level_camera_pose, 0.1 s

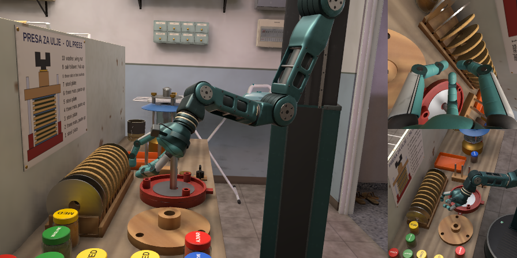R -128 270 813, -71 70 6, -27 -35 90, 21, tips 0 -19 153, 16 9 152, -16 9 152. Base. Camera 374, 1 20 98, 100 -4 0
R468567453429570506473465590021t500500500i500500500m500500500 B500500500

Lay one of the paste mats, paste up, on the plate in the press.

R460565447429570503482478596020i500499500m500499500
